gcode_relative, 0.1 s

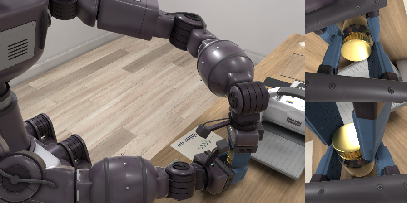R 764 262 38, 34 91 -24, 94 -35 0, 52. L 767 269 76, 1 0 -100, -64 77 -1, 44. Camera 970 -317 658, -52 63 -58, 77 63 0

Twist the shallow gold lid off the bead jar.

T1 G91 G1 X0.0 Y0.0 Z0.0 A0.0 B0.0 C0.0 S41.9
T2 G91 G1 X-0.3 Y-0.3 Z0.3 A-0.1 B0.2 C11.0 S34.0
